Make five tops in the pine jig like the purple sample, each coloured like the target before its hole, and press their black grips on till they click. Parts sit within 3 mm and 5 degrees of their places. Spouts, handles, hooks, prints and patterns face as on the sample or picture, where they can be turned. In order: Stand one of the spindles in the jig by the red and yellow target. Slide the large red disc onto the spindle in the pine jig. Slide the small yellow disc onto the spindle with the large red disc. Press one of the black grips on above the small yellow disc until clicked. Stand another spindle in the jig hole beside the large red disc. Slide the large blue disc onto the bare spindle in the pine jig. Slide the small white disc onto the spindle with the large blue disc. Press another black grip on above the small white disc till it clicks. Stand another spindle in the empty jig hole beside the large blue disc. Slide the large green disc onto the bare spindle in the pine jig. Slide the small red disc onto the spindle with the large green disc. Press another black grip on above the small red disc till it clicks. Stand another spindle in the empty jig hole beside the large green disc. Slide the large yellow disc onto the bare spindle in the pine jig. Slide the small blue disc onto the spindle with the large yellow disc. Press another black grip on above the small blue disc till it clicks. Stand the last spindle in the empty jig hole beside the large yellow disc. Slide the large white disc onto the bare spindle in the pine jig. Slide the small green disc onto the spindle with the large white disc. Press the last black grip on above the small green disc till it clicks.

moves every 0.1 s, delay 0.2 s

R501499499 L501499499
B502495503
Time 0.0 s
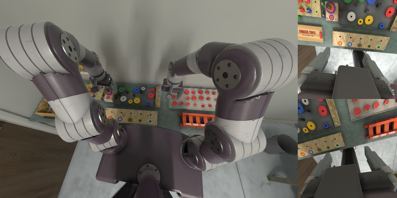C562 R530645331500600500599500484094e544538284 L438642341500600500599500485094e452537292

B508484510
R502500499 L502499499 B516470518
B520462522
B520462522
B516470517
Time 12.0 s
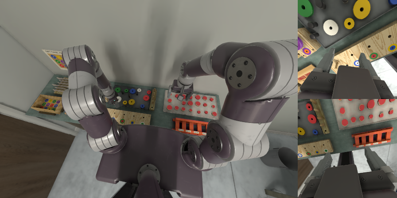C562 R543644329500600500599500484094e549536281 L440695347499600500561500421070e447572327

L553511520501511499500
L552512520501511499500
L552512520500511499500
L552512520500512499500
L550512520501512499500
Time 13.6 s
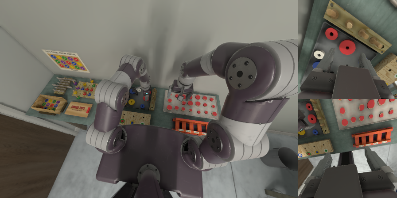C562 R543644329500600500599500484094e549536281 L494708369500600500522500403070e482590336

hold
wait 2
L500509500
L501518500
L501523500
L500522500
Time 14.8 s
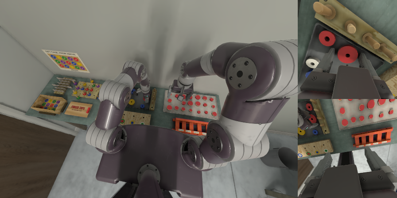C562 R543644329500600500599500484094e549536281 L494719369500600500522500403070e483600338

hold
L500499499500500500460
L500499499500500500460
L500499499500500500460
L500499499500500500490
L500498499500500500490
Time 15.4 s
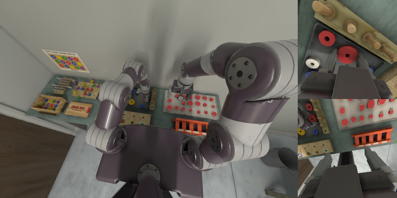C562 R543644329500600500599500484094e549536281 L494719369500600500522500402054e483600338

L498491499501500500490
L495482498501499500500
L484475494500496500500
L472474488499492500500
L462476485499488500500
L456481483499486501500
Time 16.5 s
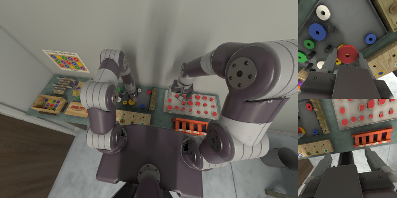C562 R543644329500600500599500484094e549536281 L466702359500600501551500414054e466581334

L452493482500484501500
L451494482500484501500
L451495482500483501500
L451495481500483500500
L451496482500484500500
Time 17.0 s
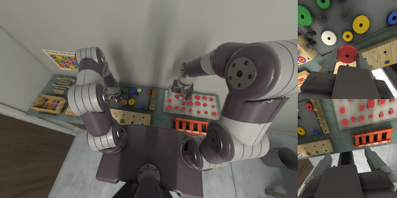C562 R543644329500600500599500484094e549536281 L438699349500600501576500435054e443575328

L454497483499484501500
L458497484499484501500
L468498488500486501500
L477498491500489501500
L488499495
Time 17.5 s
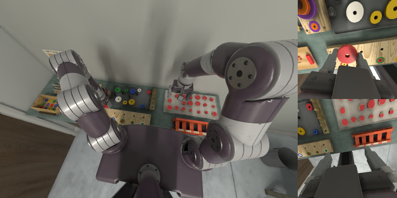C562 R543644329500600500599500484094e549536281 L417697342501600500590499456054e429574323

hold
L500499499
hold
hold
hold
hold
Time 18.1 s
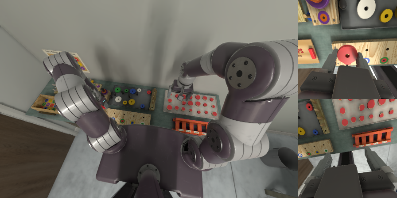C562 R543644329500600500599500484094e549536281 L412697340500600500593500463054e425574320

L502498499
hold
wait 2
L498501491
L495503485
L495504483500499500500
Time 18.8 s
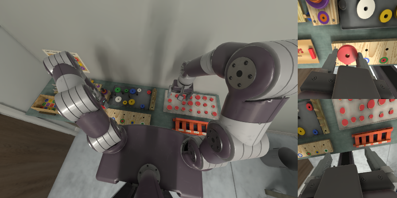C562 R543644329500600500599500484094e549536281 L412697340500600500593500463054e425574320

L496505486
L498506492
L500506496
L501506499
L501506499
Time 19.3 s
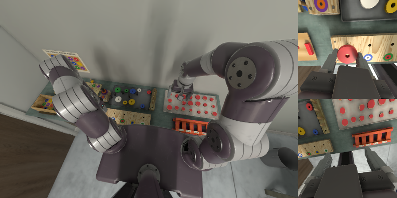C562 R543644329500600500599500484094e549536281 L410701334500600500593500463054e422576318

L501509499
L501514499
L501518499
L500518499
L500513499
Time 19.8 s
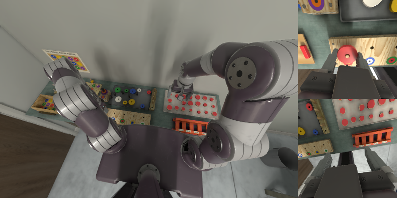C562 R543644329500600500599500484094e549536281 L410707334500600500593500464054e421581320

L501506499
L501502499
hold
hold
hold
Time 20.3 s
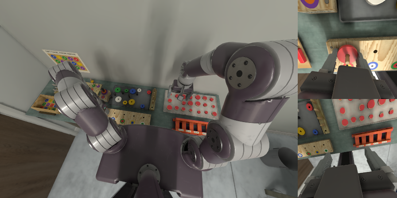C562 R543644329500600500599500484094e549536281 L410712334500600500593500464054e419586322

L501500499500500500512
hold
hold
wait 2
L500493499
L501487499
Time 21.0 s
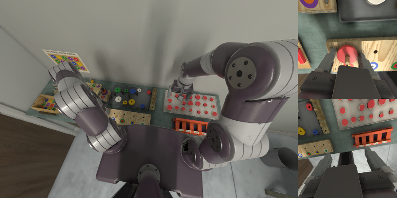C562 R543644329500600500599500484094e549536281 L410712334500600500593500464066e419586322

L502480499
L504476500
L509476505500496500500
L516480510500491500480
L522487514500486500500
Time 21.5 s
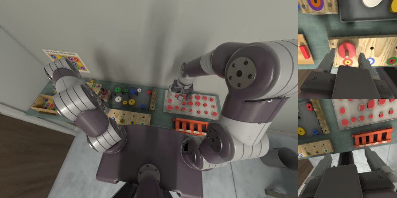C562 R543644329500600500599500484094e549536281 L410705334500600500593500464066e421579320

L524494516500483500500
L525499517500481500500
L525502517500481500500
L525504517500481499500
L525505516501482499500
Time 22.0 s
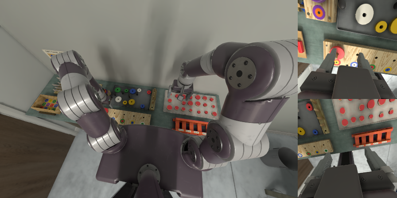C562 R543644329500600500599500484094e549536281 L421699342499600500599501489047e431575324

L525506516501482500500
L524506516501481500500
L524508516500481500500
L524508516500481500500
L523508515500481499500
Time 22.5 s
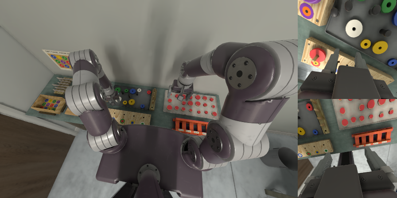C562 R543644329500600500599500484094e549536281 L434702351499600500597501523046e441578330

L520507513501482499500
L516506510501485500500
L511504507501488500500
L506502503500493500500
hold
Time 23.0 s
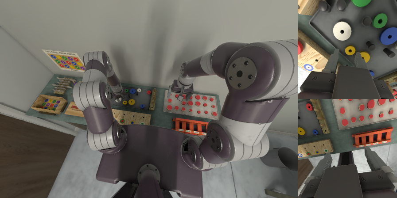C562 R543644329500600500599500484094e549536281 L445707359499600500585501553046e449584335

hold
hold
L500508499
L500518500
L500523499
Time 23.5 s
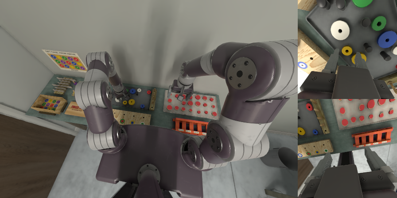C562 R543644329500600500599500484094e549536281 L446707360499600499581501558046e450585336

L500522499501500500500
L500516499
L500509499
hold
hold
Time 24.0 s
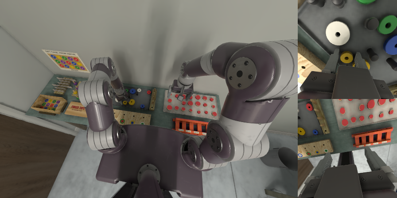C562 R543644329500600500599500484094e549536281 L446718360500600500582500558046e450594338

hold
L500499499500500500460
L500499499500500500460
L500499499500500500460
L501499499500500500490
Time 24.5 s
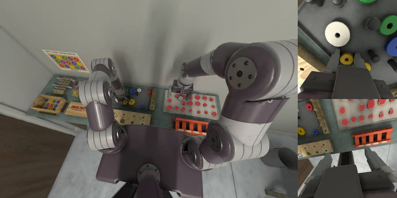C562 R543644329500600500599500484094e549536281 L446719360500600500582500558035e449595339

L500494499500500500490
L499486498500500500490
L493476495500501500500
L484468491500504500500
L473467485500507500500
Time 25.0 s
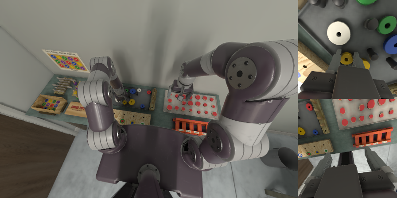C562 R543644329500600500599500484094e549536281 L445715359500600500582500558035e449593338

L463471481500509500500
L457478478499510500500
L454483477499511500500
L455487477500511500500
L457490478500511501500
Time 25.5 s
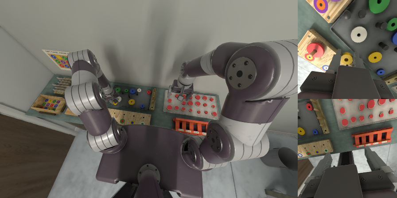C562 R543644329500600500599500484094e549536281 L428701351501600500589499545035e438578330

L464494481500510501500
L473496485500508501500
L483498490499506501500
hold
L499499499
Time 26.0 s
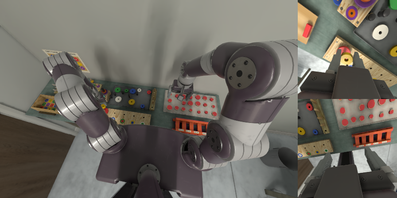C562 R543644329500600500599500484094e549536281 L409697341501600501596499529035e424575321

hold
hold
L502500494
L503502490
L503504490
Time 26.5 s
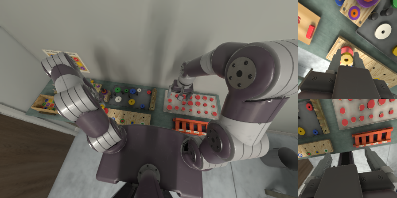C562 R543644329500600500599500484094e549536281 L408697341500600500596500528035e423575320

L503505492
L502505494
L502505497
L501506499
L501507499
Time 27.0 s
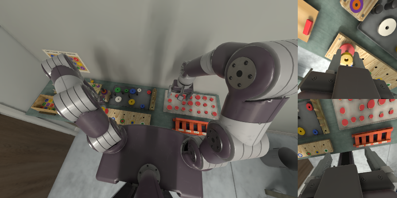C562 R543644329500600500599500484094e549536281 L409700337500600500596500528035e422576320

L501511499
L501515499
L500514499
L500510499
L501505499
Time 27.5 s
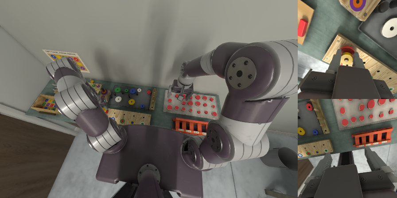C562 R543644329500600500599500484094e549536281 L409707337500600499596500528035e421581322

hold
hold
hold
L501500499500500500513
hold
hold
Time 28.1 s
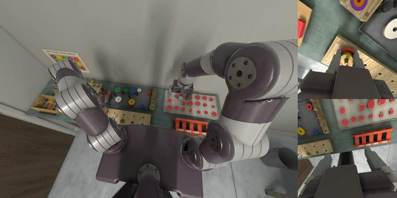C562 R543644329500600500599500484094e549536281 L409709337500600500596500528035e421584322

hold
L501493500
L502484502
L505481511501501500500
L509487526501504500500
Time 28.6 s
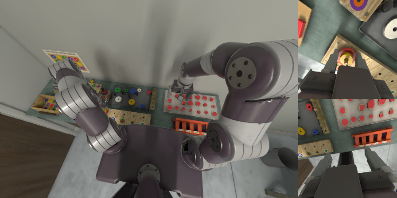C562 R543644329500600500599500484094e549536281 L409708337500600500596500528048e421583322

L513495538500507500488
L514501544500509500500
L515504545500511500500
L515505545500511499500
L515505543501511499500
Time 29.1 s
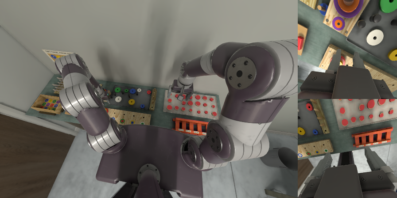C562 R543644329500600500599500484094e549536281 L414703352499600500598501519036e428582328

L514505541501511500500
L512505535501510500500
L508503525501508500500
L505501515501506500500
L503500506
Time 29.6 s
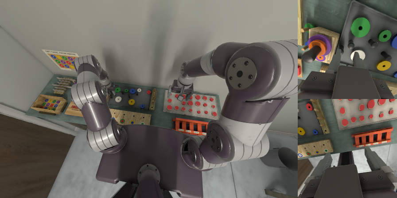C562 R543644329500600500599500484094e549536281 L421706374500600499600500499036e435591337

hold
hold
hold
L500506499
L501513499
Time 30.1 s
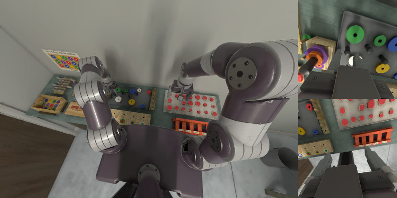C562 R543644329500600500599500484094e549536281 L422707379500600500600500494036e436594339

L501516499
L501515499
L501511499
L501507499
hold
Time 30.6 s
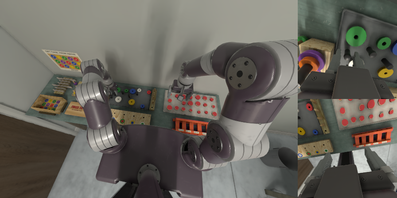C562 R543644329500600500599500484094e549536281 L422714378500600500600500494036e436599340

hold
L500499499
hold
L500499499500500500464
hold
hold
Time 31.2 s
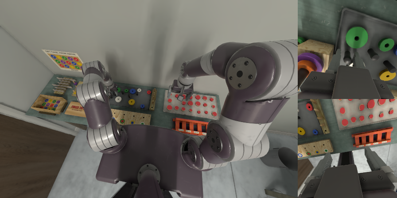C562 R543644329500600500599500484094e549536281 L422716378500600500600500494036e435601340

hold
L501497499
L501490499
L501481498
L500470495
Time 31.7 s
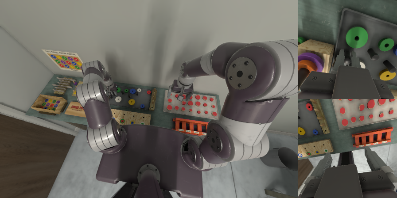C562 R543644329500600500599500484094e549536281 L422715378500600500600500494020e435601340

L498462489
L495461480
L492465470
L489474461
L487484456
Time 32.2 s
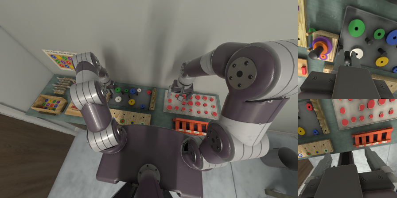C562 R543644329500600500599500484094e549536281 L420697371500600501600500494020e435582333

L486493453
L486499452
L487502455
L489503459
L491502467
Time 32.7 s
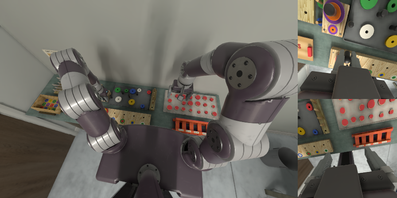C562 R543644329500600500599500484094e549536281 L414693350500600501600500494020e430574324

L494500477
L497500487
hold
hold
hold
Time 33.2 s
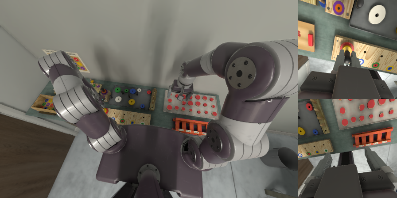C562 R543644329500600500599500484094e549536281 L410695338500600500600500494020e425572318

L501503494
L501506490
L501507492
L500506497
L501506499
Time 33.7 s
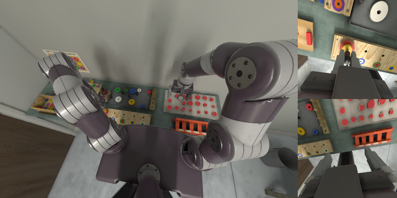C562 R543644329500600500599500484094e549536281 L410697336500600500600500494020e424573318

L501507499
L501509499
L501510499
L501511499
L500510499
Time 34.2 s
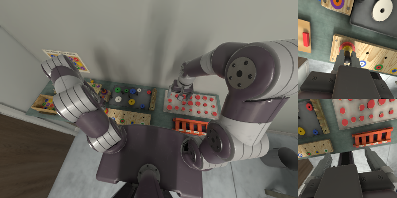C562 R543644329500600500599500484094e549536281 L410701335500600500600500494020e422576319

L501510498
L501511498
hold
hold
hold
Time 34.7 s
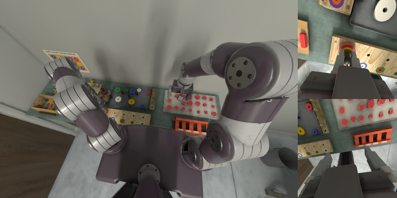C562 R542645329500600500599500484094e548536282 L409704336500600500600500494020e421580321

hold
L501502499
L501498499
L501496499
L501494499
L501494499
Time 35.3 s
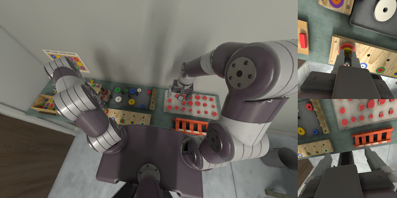C562 R543644329500600500599500484094e549536281 L410704335500600500600500494020e422579320

hold
hold
hold
L500502499
L501505499
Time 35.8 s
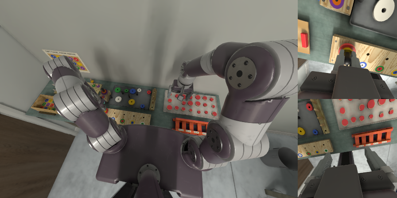C562 R543644329500600500599500484094e549536281 L410703336500600500600500494020e422578320

hold
L501501499501500500516
hold
L500500499500500500500
L500499499
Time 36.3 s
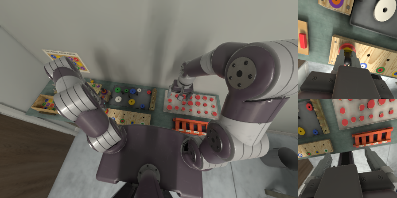C562 R543644329500600500599500484094e549536281 L410704336500600500600500494036e421580320

L501497499
L501490499
L502480499
L506469500
L512462501
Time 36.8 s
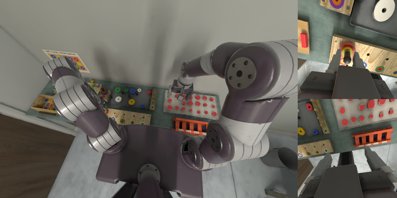C562 R543644329500600500599500484094e549536281 L410702335500600500600500494036e422578320

L525464504
L538471506500500500494
L546481508
L550490509
L551497509
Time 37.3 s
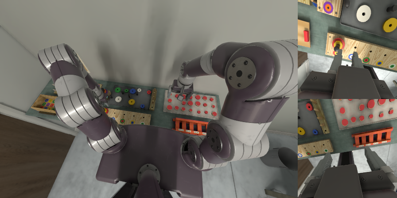C562 R543644329500600500599500484094e549536281 L422685338499600501600501494030e433564316

L551501509
L552504509
L552506508
L552508509
L551509510
